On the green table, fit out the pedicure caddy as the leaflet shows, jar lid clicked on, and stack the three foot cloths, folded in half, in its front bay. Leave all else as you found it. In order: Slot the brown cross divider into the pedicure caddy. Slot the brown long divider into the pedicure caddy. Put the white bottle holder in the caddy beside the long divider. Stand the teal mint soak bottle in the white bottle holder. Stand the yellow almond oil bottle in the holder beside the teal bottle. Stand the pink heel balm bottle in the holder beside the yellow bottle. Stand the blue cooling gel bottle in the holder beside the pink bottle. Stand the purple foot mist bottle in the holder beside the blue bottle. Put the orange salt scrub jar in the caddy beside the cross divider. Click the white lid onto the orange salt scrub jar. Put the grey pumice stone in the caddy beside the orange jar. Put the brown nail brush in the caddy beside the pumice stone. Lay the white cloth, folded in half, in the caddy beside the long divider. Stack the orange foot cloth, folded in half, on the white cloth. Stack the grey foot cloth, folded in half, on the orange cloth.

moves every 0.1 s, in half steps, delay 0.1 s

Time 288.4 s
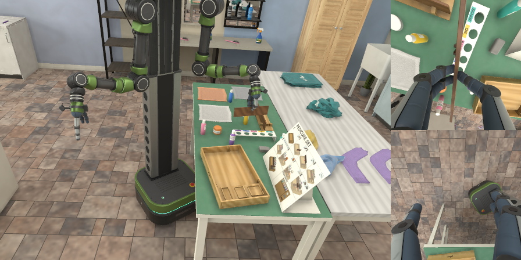C534 R376700533500600500490500600126t500425646i512574647m488574647e435665608 L609710630500600500523500403000t500509644i512492646m488492646e525666679

L501500503
hold
hold
B501499502
B504496509
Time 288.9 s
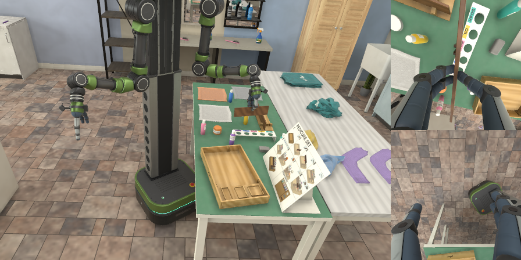C534 R376700533500600500490500599126t500425646i512574647m488574647e435665608 L609710631500600500523500403000t500509644i512492646m488492646e525666679

B508491518
B513486528
B518482538
B523478547
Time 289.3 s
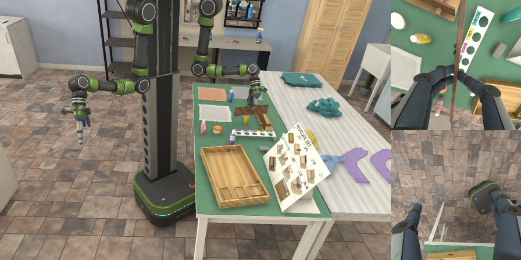C534 R383699522500600500484500599126t500425646i512574647m488574647e436665602 L609710634500600500529500404000t500509644i512492646m488492646e523666677

B526474555
B529471562
B533469568
B536467573
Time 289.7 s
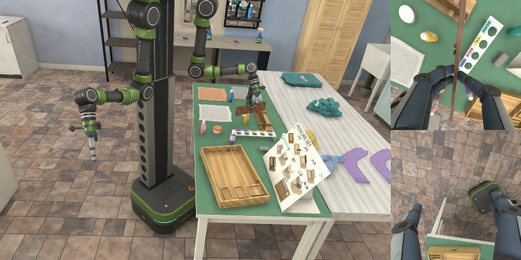C534 R406700491500600500467500594126t500425646i512574647m488574647e444665581 L610710640500600500545500411000t500509644i512492646m488492646e518666669

B537466577
Li500523487m500523487 B538464580
B539463581
B540463581
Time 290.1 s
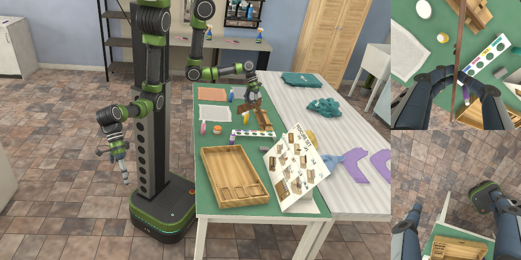C534 R445700458500600500446500584126t500425646i512574647m488574647e461665554 L608710650500600500565500424000t500509644i512492646m488492646e513666657

B540464580
B538465579
B536466575
B534468570
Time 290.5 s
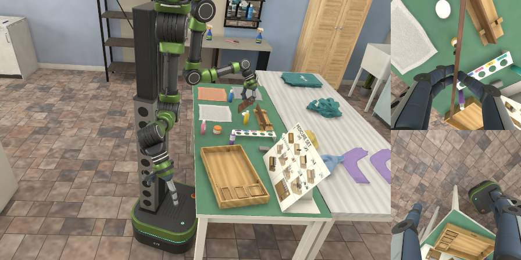C534 R492700433500600500428500569126t500425646i512574647m488574647e484665531 L605710658500600500581500441000t500509644i512492646m488492646e510666643

B531470565
B527474558
B523477550
B520480542
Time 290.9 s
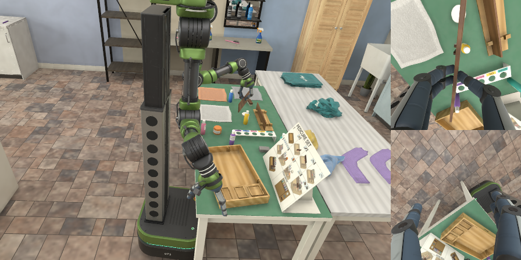C534 R532700422500600500416500554126t500425646i512574647m488574647e507665517 L601710665500600500590500457000t500509644i512492646m488492646e511666632

B515484533
B511489523
B506494513
hold
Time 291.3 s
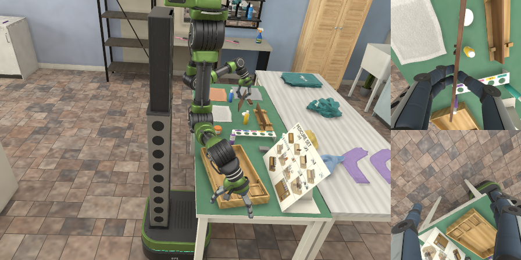C534 R552700420500600500412500547126t500425646i512574647m488574647e520665511 L599710668500600500594500465000t500509644i512492646m488492646e512666626

hold
hold
hold
Lt500479489
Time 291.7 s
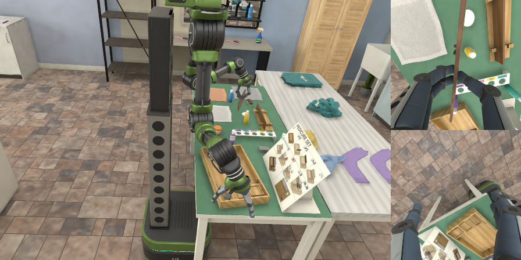C534 R552699420500600500411500546126t500425646i512574647m488574647e521665510 L598710668500600500594500466000t500509644i512492646m488492646e512666625

hold
hold
hold
hold
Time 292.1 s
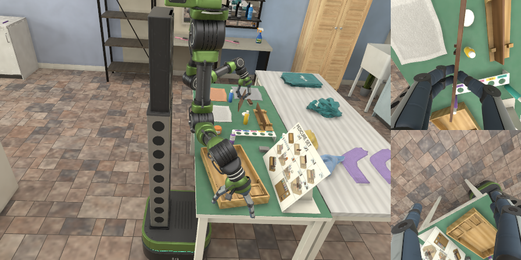C534 R552700420500600500411500546126t500425646i512574647m488574647e521665510 L599711668500600500594500466000t500509644i512492646m488492646e512666625

L502498486500504502500
L509498468500508504500
L516498443500514506500
L521498425500518506500
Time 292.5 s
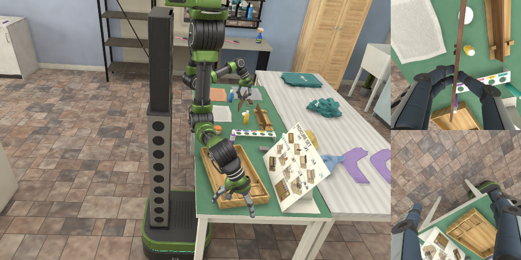C534 R552699420500600500411500546126t500425646i512574647m488574647e521665510 L600710665499600500593501463000t500509644i512492646m488492646e512666625

L523500407498522508500
L524502393498524510500
L522506383498526510500
L518508377496526510500
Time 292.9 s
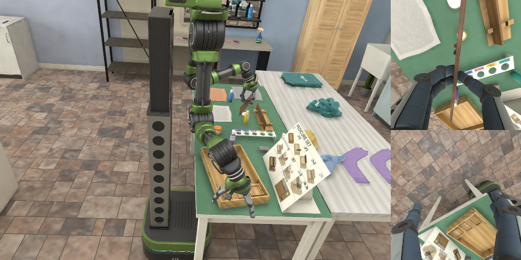C534 R552700420500600500411500546126t500425646i512574647m488574647e521665510 L604711650494600501588506453000t500509644i512492646m488492646e512666627

L514512375496526510500
L510514374496526510500
L508516372498526510500
L504516372498526508500
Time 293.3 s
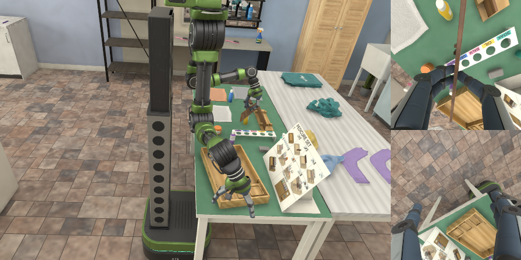C534 R552700420500600500411500546126t500425646i512574647m488574647e521665510 L606713630488599501579511440000t500509644i512492646m488492646e513666629

L500516372498524508500
L498518372498524508500
L496516372498522506500
L492518372498522506500
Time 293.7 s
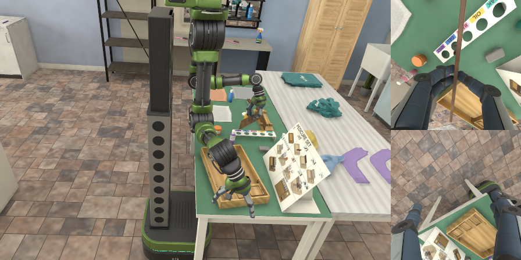C534 R552700420500600500411500546126t500425646i512574647m488574647e521665510 L606716610483599504570515430000t500509644i512492646m488492646e517666630

L490516372498522504500
L486516372498522504500
L484514372498522502500
L480514375498520502500
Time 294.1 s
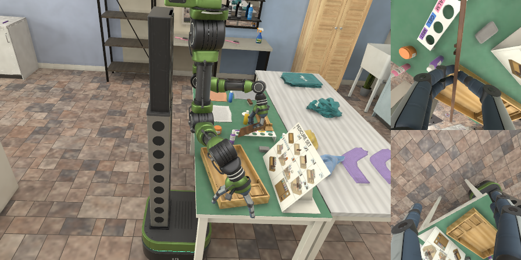C534 R552700420500600500411500546126t500425646i512574647m488574647e521665510 L605719589481598506560517422000t500509644i512492646m488492646e523666629

L478512375500520500500
L474512375500520500500
L472508375500520498500
L468506375500520498500
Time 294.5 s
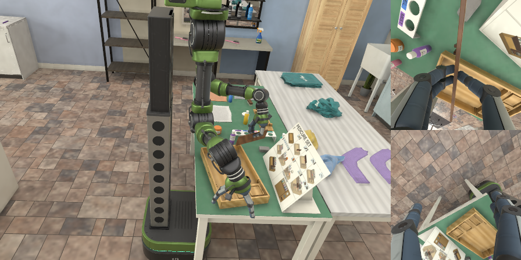C534 R552700420500600500411500546126t500425646i512574647m488574647e521665510 L602721569481598509551518416000t500509644i512492646m488492646e529665625

L466504375500520496500
L464504375500520494500
L460504377500520494500
L458506377500520494500
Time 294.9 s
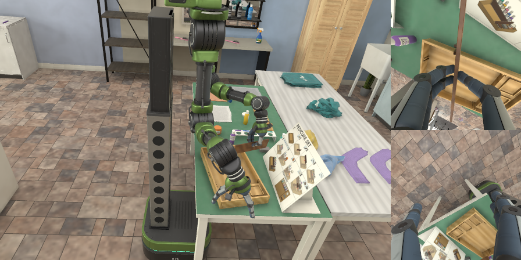C534 R552700420500600500411500546126t500425646i512574647m488574647e521665510 L597722549485598512541518411000t500509644i512492646m488492646e534664617

L454508382500518494500
L452512384500518492500
L450518390498516492500
L448522398496516492500
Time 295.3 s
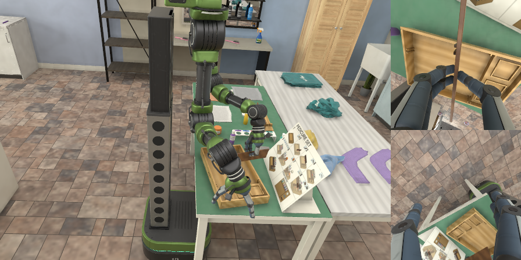C534 R552700420500600500411500546126t500425646i512574647m488574647e521665511 L591724532489598514534517407000t500509644i512492646m488492646e537661608

L449528410496514492500
L451530422496512494500
L456532435496510494500
L460532447496510494500m500524486
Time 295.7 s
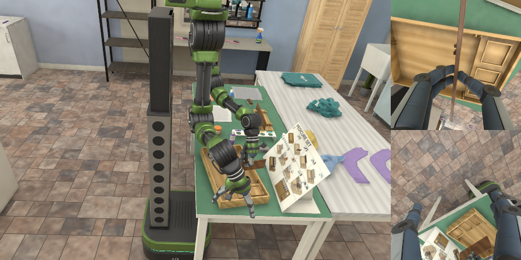C534 R552700420500600500411500546126t500425646i512574647m488574647e521665511 L582729514494599514526515405000t500509644i512492646m488492646e538658599

L465530457496508496500
L469526467496506496500
L475522475496506498500
L479518483
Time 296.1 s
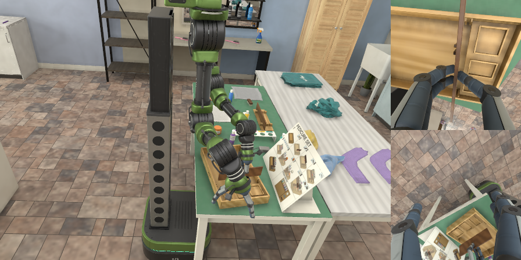C534 R552700420500600500411500546126t500425646i512574647m488574647e521665511 L577734507497599512522513403000t500509644i512492646m488493646e538656593

hold
L492504494
hold
hold
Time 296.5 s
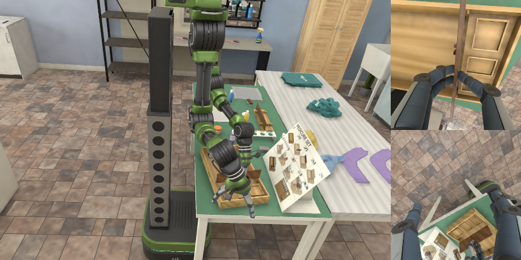C534 R552700420500600500411500546126t500425646i512574647m488574647e521665511 L575736505498599512521512403000t500509644i512492646m488493646e537656592

hold
L500500502498500498500
L500502504
L502502504498502498500
L502504504
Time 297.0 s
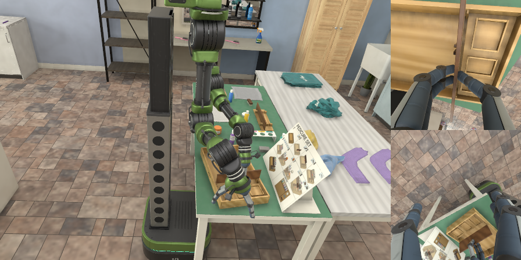C534 R552700420500600500411500546126t500425646i512574647m488574647e521665511 L576736505498599511521511403000t500509644i512492646m488493646e537656592

L500504504
L498506504498500500500
L498508502
L498512502
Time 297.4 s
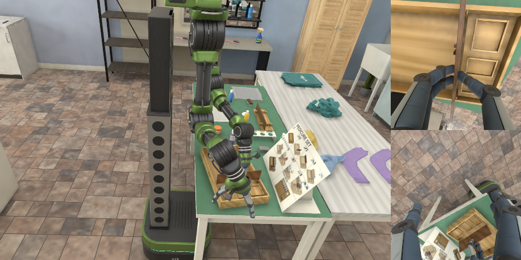C534 R552700420500600500411500546126t500425646i512574647m488574647e521665511 L576737505498599510520510403000t500509644i512492646m488493646e537656592

L498512502
L498512502
L498512502
L498510502
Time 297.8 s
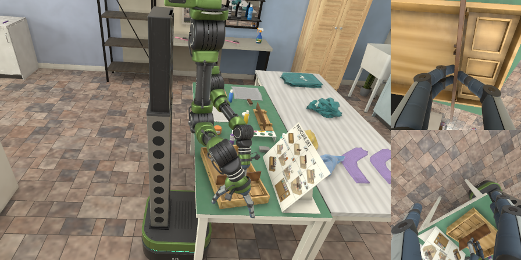C534 R552700420500600500411500546126t500425646i512574647m488574647e521665511 L576739505498600510520510403000t500509644i512492646m488493646e538656592

hold
hold
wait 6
L498500502
L498504502
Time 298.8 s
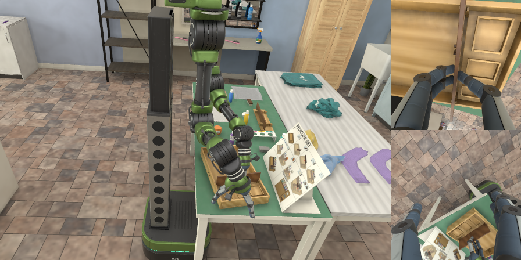C534 R552700420500600500411500546126t500425646i512574647m488574647e521665511 L576741505498600510520510403000t500509644i512492646m488493646e538655591

L498510502
L498512502
L498514502
L498516502
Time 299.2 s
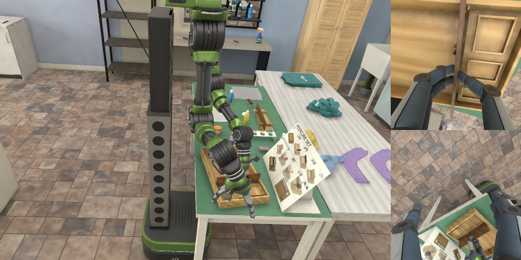C534 R552700420500600500411500546126t500425646i512574647m488574647e521665511 L576742506498600510520510403000t500509644i512492646m488493646e538655591

L498518502
L498518502
L498516502
L498516502
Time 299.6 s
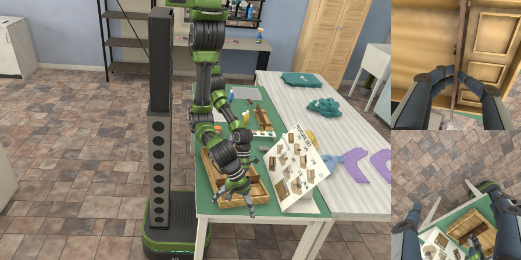C534 R552700420500600500411500546126t500425646i512574647m488574647e521665511 L576745505498600510520510403000t500509644i512492646m488493646e539654589

L498516502
L498516502t500479490i500523486
L498514502
L498510502
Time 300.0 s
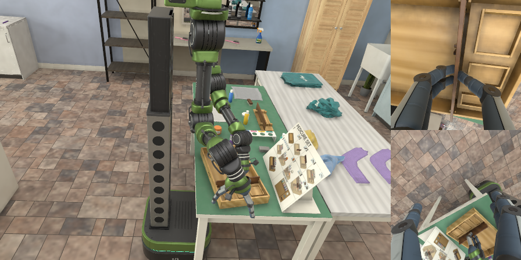C534 R552700420500600500411500546126t500425646i512574647m488574647e521665511 L576748505498600510520510403000t500509644i512493646m488493646e539653588

hold
hold
hold
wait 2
L496504504
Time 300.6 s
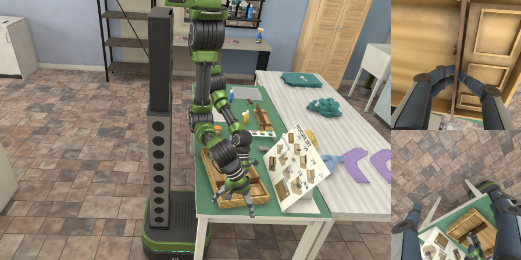C534 R552700420500600500411500546126t500425646i512574647m488574647e521665511 L576748505499600509520509402000t500509644i512493645m488493645e540653587

L496500504
L496498504
L498496504
L498494504
hold
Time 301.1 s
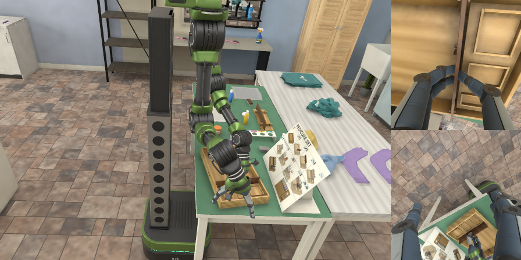C534 R552700420500600500411500546126t500425646i512574647m488574647e521666511 L576748505498600510520510402000t500510644i512493645m488493645e540653588

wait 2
L498496502
hold
L498496502502500500500
hold
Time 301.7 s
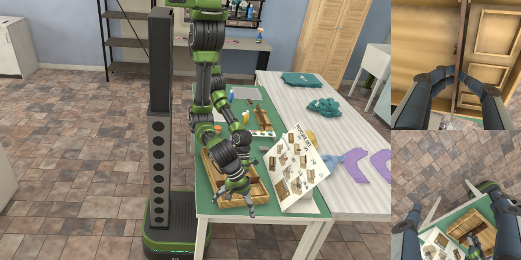C534 R552700420500600500411500546126t500425646i512574647m488574647e521665511 L576748505498600510520510403000t500510644i512493645m488493645e539654588

hold
hold
L498500502
L498502502
L498506502
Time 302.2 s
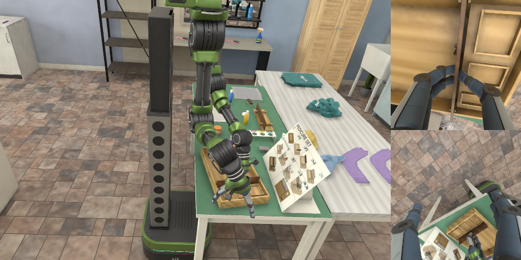C534 R552700420500600500411500546126t500425646i512574647m488574647e521665511 L576747505498599510520510403000t500510644i512493645m488493645e539653588

L498506502t500478489i500522488m500523487
L498506502
L498506504
hold
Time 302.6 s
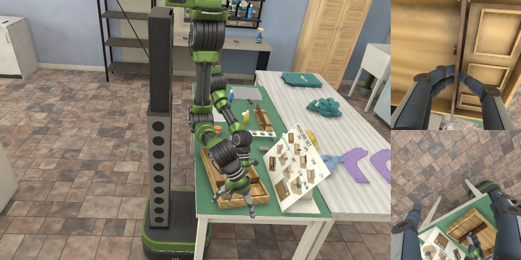C534 R552700420500600500411500546126t500425646i512574647m488574647e521665511 L576748505498599510520510403000t500510644i512493645m488493645e540653587

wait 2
Lt500489495i500512494m500512494
L496504504t500501500i500501500m500501500
Lt500502500i500499500m500499500
L496502504t500503500i500497500m500498500
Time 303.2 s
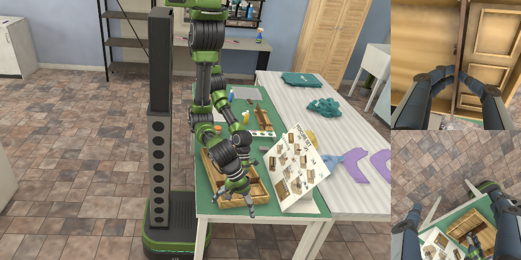C534 R552700420500600500411500546126t500425646i512574647m488574647e521665511 L576748505499599510520510403002t500511645i512492646m488492646e540653587

L498498504t500503500i500496500m500496500
Lt500508500i500491500m500490500
L498494502t500510501i500489501m500488501
hold
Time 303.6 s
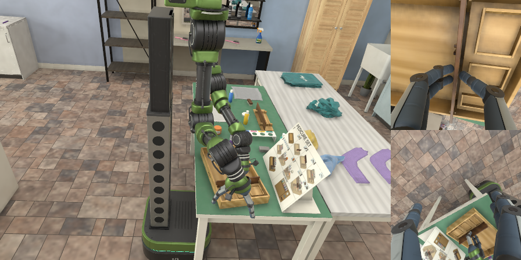C534 R552700420500600500411500546126t500425646i512574647m488574647e521666511 L576749506498599511520511403010t500515645i512488646m488488646e540653587

Li500494501
Li500497500
hold
hold
L498482502
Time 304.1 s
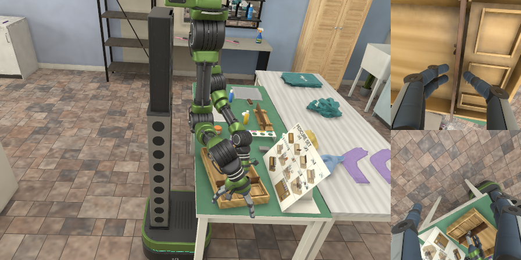C534 R552700420500600500411500546126t500425646i512574647m488574647e521665511 L576748505498599511520511403027t500523645i512479646m488479647e540653587

L500464504
L506444508500498500500
L516432513500496502500
L537428529502490506500
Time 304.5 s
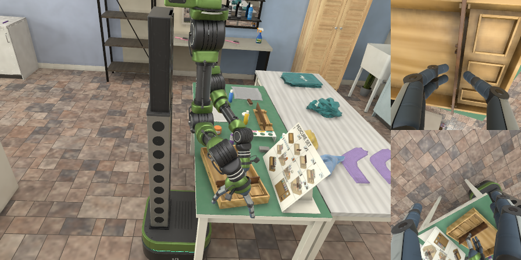C534 R552700420500600500411500546126t500425646i512574647m488574647e521665511 L576743506498599510520511403027t500523646i512478646m488479647e539655590

L558430546504486510500
L572440566506482510500
L577450579506480510500
L577464591506478510500
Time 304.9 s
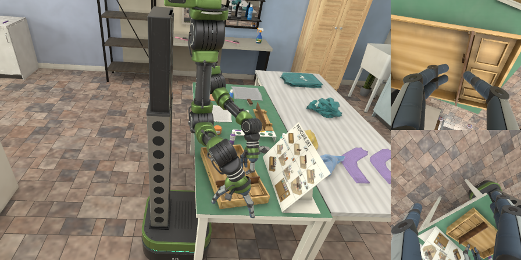C534 R552700420500600500411500546126t500425646i512574647m488574647e521665511 L585732513493599512527513405027t500523646i512478646m488479647e540657595

L573476600506478510500
L570488606506476510500
L564500610506476508500
L560510612506476506500
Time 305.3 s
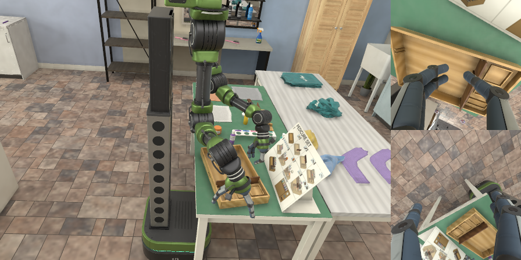C534 R552700420500600500411500546126t500425646i512574647m488574647e521665511 L596728526487598513537517409027t500523646i512478646m488479647e543658602

L556516614506478506500
L552520614504478506500
L550520614504476504500
L548522616504476504500
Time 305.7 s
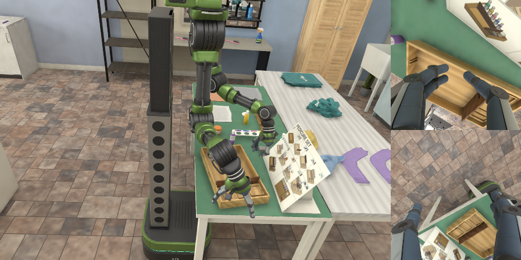C534 R552700420500600500411500546126t500425646i512574647m488574647e521665511 L607731546480597514549522415027t500523646i512478646m488479647e544660608

L548522618504476502500
L546520618504476502500
L544518619502476502500
L544514619502476500500
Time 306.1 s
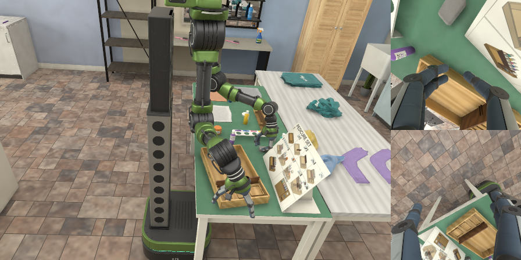C534 R552700420500600500411500546126t500425646i512574647m488574647e521665510 L614735565477596512559524423027t500523646i512478646m488479647e544661615

L546510620502476498500
L544506621502476498500
L542504623502474498500
L542502623502474498500
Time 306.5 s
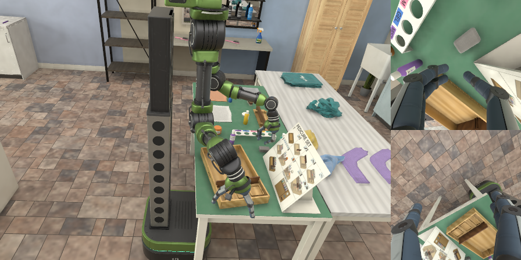C534 R552700420500600500411500546126t500425646i512574647m488574647e521665510 L622736584475596510569524432027t500523646i512478646m488479647e544662620

L540500623502474496500
L540496621502474496500
L538492621502476496500
L536490623502476494500
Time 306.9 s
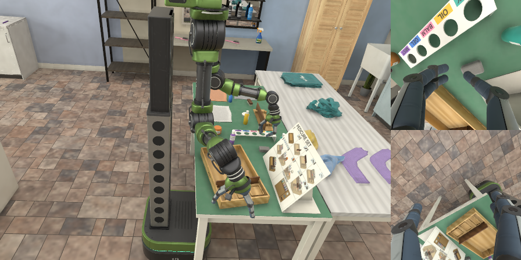C534 R552700420500600500411500546126t500425646i512574647m488574647e521665510 L629736603476597506579524443027t500523646i512478646m488479647e545662625

L534488623502474494500
L532484625502474494500
L532482625502474492500
L528480625502474492500
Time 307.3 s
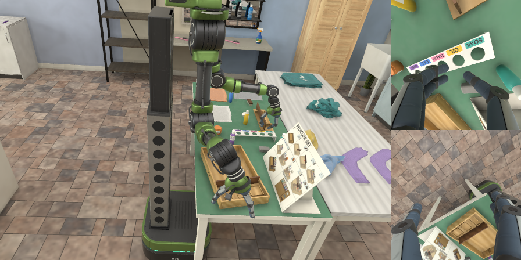C534 R552700420500600500411500546126t500425646i512574647m488574647e521665510 L635734622478597503587521455027t500523646i512478646m488479647e546662629

L526480623502474492500
L524480625502474490500
L522484625502474490500
L518488627502474488500
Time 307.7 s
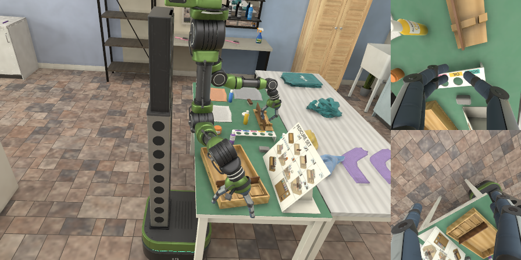C534 R552700420500600500411500546126t500425646i512574647m488574647e521665510 L640731642482598501593517468027t500523646i512478646m488479647e548661634

L516494628502474488500
L512502626502474486500
L510508624502474486500
L504518618501474484500
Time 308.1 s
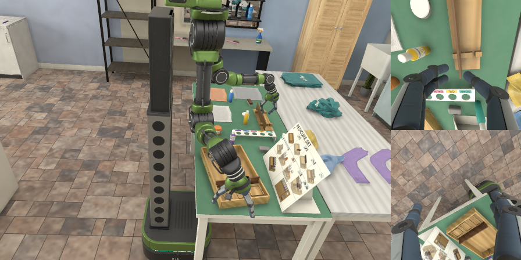C534 R552700420500600500411500546126t500425646i512574647m488574647e521665510 L643731662489599499598511482027t500523646i512478646m488479647e550660639

L500526610503476484500
L495534596504478486500
L495540580504480488500
L494548554502486492500
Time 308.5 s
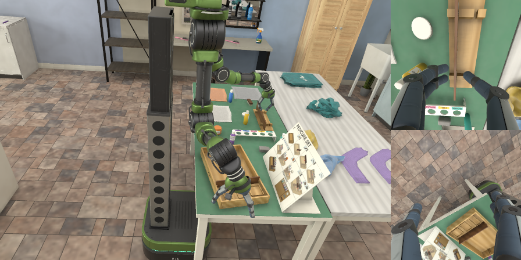C534 R552700420500600500411500546126t500425646i512574647m488574647e521665510 L644735679497600499600503495027t500523646i512478646m488479647e551659645

L495556532502492494500
L496554514
L496548506502498498500
L496538502
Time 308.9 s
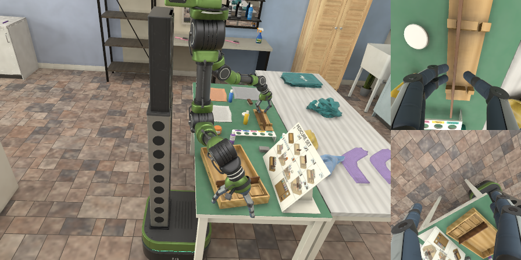C534 R552700420500600500411500546126t500425646i512574647m488574647e521665510 L643744684500600499600500500027t500523646i512478646m488479647e553658648

L498530500
L498518500
hold
hold
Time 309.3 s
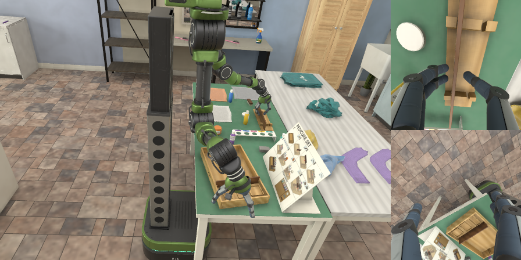C534 R552700420500600500411500546126t500425646i512574647m488574647e521665510 L643749685500600500600500501027t500523646i512478646m488479647e555657649

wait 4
L500498498
hold
hold
L498500498
